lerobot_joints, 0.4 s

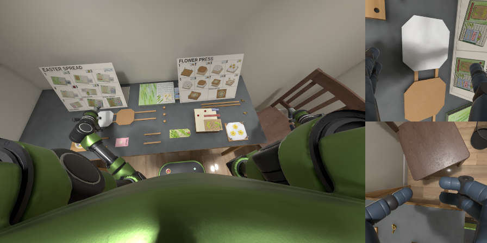R joints 71 4 119 43 -83 106, 326 -653 142, 24 -42 -88, -97 -13 -20, 34, tips 0 -26 130, 12 25 130, -12 24 130. L joints 43 -9 121 36 -56 127, 463 488 93, 40 27 -88, 91 -5 40, 126, tips 0 75 145, 12 -74 147, -12 -74 147. Torso joints 598. Base. Camera 91 -6 781, 41 -3 -91, -9 -100 0
{"right_j1.pos": 70.5, "right_j2.pos": 3.7, "right_j3.pos": 119.4, "right_j4.pos": 43.4, "right_j5.pos": -83.3, "right_j6.pos": 105.9, "right_grip.pos": 27, "right_thumb_x.pos": 0.0, "right_thumb_y.pos": -26.5, "right_thumb_z.pos": 129.6, "right_index_x.pos": 11.5, "right_index_y.pos": 24.7, "right_index_z.pos": 130.3, "right_middle_x.pos": -11.5, "right_middle_y.pos": 24.5, "right_middle_z.pos": 130.3, "left_j1.pos": 42.8, "left_j2.pos": -8.8, "left_j3.pos": 121.3, "left_j4.pos": 35.5, "left_j5.pos": -56.0, "left_j6.pos": 126.9, "left_grip.pos": 100, "left_thumb_x.pos": 0.0, "left_thumb_y.pos": 75.2, "left_thumb_z.pos": 145.4, "left_index_x.pos": 11.5, "left_index_y.pos": -74.1, "left_index_z.pos": 146.5, "left_middle_x.pos": -11.5, "left_middle_y.pos": -74.1, "left_middle_z.pos": 146.5, "t1.pos": 598.4, "forward.pos": 0.0, "left.pos": 0.0, "turn_left.pos": 0.0}

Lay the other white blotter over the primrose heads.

{"right_j1.pos": 70.4, "right_j2.pos": 3.7, "right_j3.pos": 119.3, "right_j4.pos": 43.3, "right_j5.pos": -83.1, "right_j6.pos": 105.9, "right_grip.pos": 27, "right_thumb_x.pos": 0.0, "right_thumb_y.pos": -26.4, "right_thumb_z.pos": 129.7, "right_index_x.pos": 11.5, "right_index_y.pos": 24.1, "right_index_z.pos": 130.1, "right_middle_x.pos": -11.5, "right_middle_y.pos": 24.6, "right_middle_z.pos": 130.2, "left_j1.pos": 41.0, "left_j2.pos": 1.7, "left_j3.pos": 111.3, "left_j4.pos": 28.5, "left_j5.pos": -67.7, "left_j6.pos": 136.3, "left_grip.pos": 100, "left_thumb_x.pos": 0.0, "left_thumb_y.pos": 75.2, "left_thumb_z.pos": 145.4, "left_index_x.pos": 11.5, "left_index_y.pos": -74.1, "left_index_z.pos": 146.5, "left_middle_x.pos": -11.5, "left_middle_y.pos": -74.1, "left_middle_z.pos": 146.5, "t1.pos": 598.4, "forward.pos": 0.1, "left.pos": -0.1, "turn_left.pos": 0.0}
